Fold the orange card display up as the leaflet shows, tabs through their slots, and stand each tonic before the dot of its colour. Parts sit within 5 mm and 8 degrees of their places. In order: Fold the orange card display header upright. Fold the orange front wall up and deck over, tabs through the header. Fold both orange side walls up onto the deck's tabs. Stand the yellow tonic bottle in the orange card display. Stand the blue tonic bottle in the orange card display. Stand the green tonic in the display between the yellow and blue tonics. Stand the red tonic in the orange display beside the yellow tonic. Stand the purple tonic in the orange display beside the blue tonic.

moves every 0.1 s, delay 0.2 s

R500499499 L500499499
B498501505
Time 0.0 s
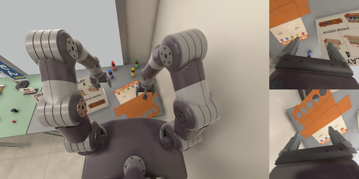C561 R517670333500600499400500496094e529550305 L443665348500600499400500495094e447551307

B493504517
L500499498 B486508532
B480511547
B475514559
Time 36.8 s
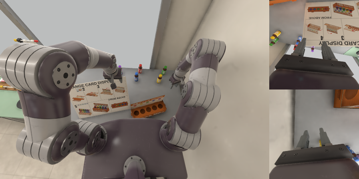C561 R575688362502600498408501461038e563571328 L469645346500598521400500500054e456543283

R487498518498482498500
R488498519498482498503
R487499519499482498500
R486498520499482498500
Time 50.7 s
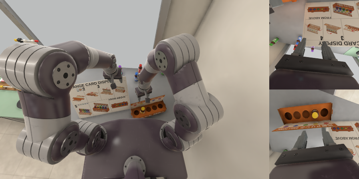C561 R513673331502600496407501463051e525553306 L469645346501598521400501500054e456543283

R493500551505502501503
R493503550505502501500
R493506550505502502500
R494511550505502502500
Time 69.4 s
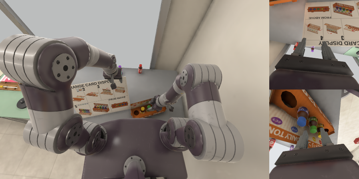C561 R527688319464593511472501404043e547569297 L469645346501598521400501500054e457541285

R495474529499509501504
R493487543499510501500
R493495553500510500503
R493498556500509500500
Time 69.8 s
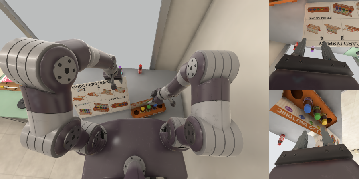C560 R526675328465593515460500408047e546556296 L469646346501598521400501500054e457542286

R492498556500509501500
R492498556501510501500
R492498556501510500504
R493499555501510500500
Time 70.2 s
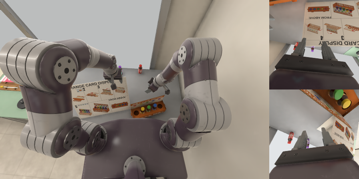C561 R523675354468593520446499416050e543558313 L469646346501598521400500500054e457542285

R493500555501510500500
R493504555501509500500
R493508555501508500500
R493511554502508500500
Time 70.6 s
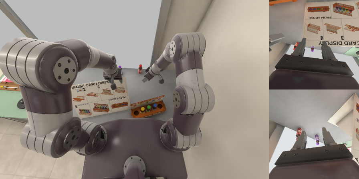C561 R519676378471593523435499424054e540564326 L469646346501598521400500500054e457542285

R493512553502509500500
R493513554501509500500
R493513554501509501500
R493513554501509501500
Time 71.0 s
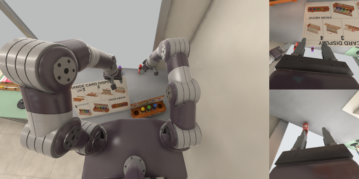C561 R516682401475593527427500432054e537579337 L469646346501598521400501500054e457542284

R494512550502508500500
R497507530502505500500
R499502510
hold
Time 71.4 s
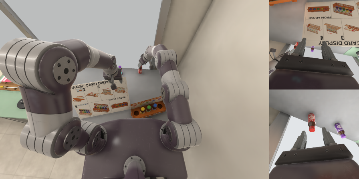C561 R514687419477593529420499440054e535595343 L469646346501598521400501500054e457542284

hold
hold
hold
R497516506500500499496
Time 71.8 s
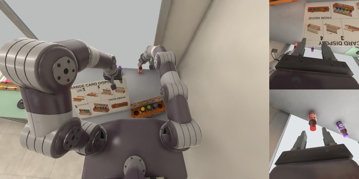C561 R514687421477592531420500440054e535599344 L469646346501598521400501500054e457542284

R495530510500500499490
R496526507
R498512503
R499504500
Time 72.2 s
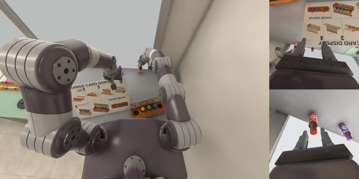C561 R512695423478593530420500440044e534608345 L469646346501598521400501500054e457542284

hold
hold
R500499499500500500490
hold
